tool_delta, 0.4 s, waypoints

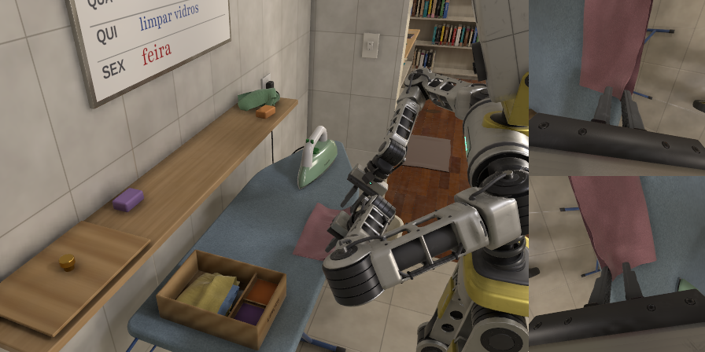R 238 740 1094, -53 85 -2, -80 -50 33, 19. L 167 740 887, -38 85 38, 80 50 -34, 16. Base. Camera 1653, -1 50 87, 100 2 0

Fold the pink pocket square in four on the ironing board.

R500500498500500500505 L500500498500500500508
